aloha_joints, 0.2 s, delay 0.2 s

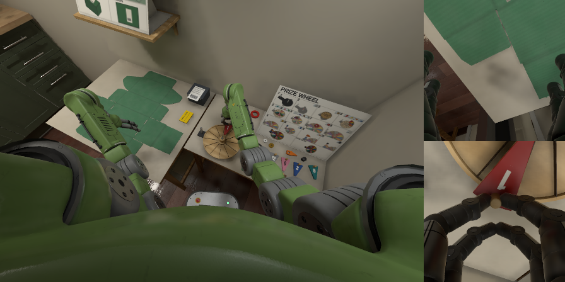R joints -17 17 24 61 134 122 55, 577 -63 70, 8 -3 -100, -15 99 -5, 6, tips 19 -9 146, 18 13 146, -18 7 144, -18 -4 144. L joints 42 -12 70 52 125 142 -148, 399 485 146, 0 0 -100, 64 -77 0, 126, tips 18 74 147, 18 -74 147, -18 -74 147, -18 74 147. Torso joints 724. Base. Camera 95 6 789, 43 3 -90, 8 -100 0
[0.737, -0.204, 1.222, 0.902, 2.177, 2.478, -2.577, 1.00, 0.018, 0.074, 0.147, 0.018, -0.074, 0.147, -0.018, -0.074, 0.147, -0.018, 0.074, 0.147, -0.292, 0.305, 0.423, 1.068, 2.346, 2.136, 0.964, 0.05, 0.019, -0.009, 0.146, 0.018, 0.013, 0.146, -0.018, 0.007, 0.144, -0.018, -0.004, 0.144, 0.724, 0.000, 0.000, 0.000]

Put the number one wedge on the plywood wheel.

[0.737, -0.204, 1.222, 0.902, 2.177, 2.478, -2.577, 1.00, 0.018, 0.074, 0.147, 0.018, -0.074, 0.147, -0.018, -0.074, 0.147, -0.018, 0.074, 0.147, -0.298, 0.284, 0.413, 1.084, 2.355, 2.117, 0.996, 0.00, 0.019, 0.000, 0.141, 0.018, -0.003, 0.139, -0.018, -0.003, 0.139, -0.018, 0.006, 0.139, 0.724, 0.000, 0.000, 0.000]
